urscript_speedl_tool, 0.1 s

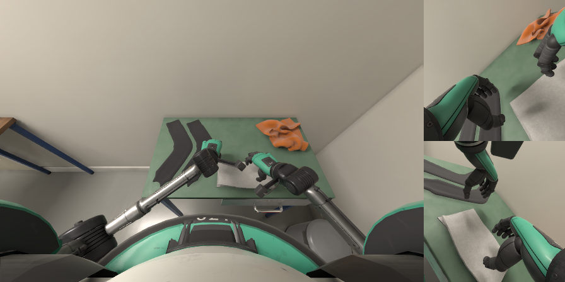R 170 540 242, -3 99 10, -39 -11 91, 59, tips 15 10 124, 21 84 126, 4 84 125, -12 84 121, -27 87 109. L 19 539 308, 2 99 13, -17 13 -98, 54, tips 15 -12 124, 21 -81 125, 4 -82 125, -13 -82 121, -28 -83 109. Base. Head 0 53. Camera 1420, 0 81 59, 100 0 0

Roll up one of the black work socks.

speedl(in_tool([0.183, 0.125, 0.007, 0.02, 0.00, -0.47]), a=5) # right
rq_move(96) # right
set_thumb([0.000, 0.000, 0.000]) # right
set_index([0.000, 0.000, 0.000]) # right
set_middle([0.000, 0.000, 0.000]) # right
set_ring([0.000, 0.000, 0.000]) # right
set_little([0.000, 0.000, 0.000]) # right
speedl(in_tool([-0.118, -0.177, 0.027, 0.04, -0.05, -0.27]), a=5) # left
rq_move(111) # left
set_thumb([0.000, 0.000, 0.000]) # left
set_index([0.000, 0.000, 0.000]) # left
set_middle([0.000, 0.000, 0.000]) # left
set_ring([0.000, 0.000, 0.000]) # left
set_little([0.000, 0.000, 0.000]) # left
set_base([0.000, 0.000, 0.00])
set_head([0.00, 0.00])
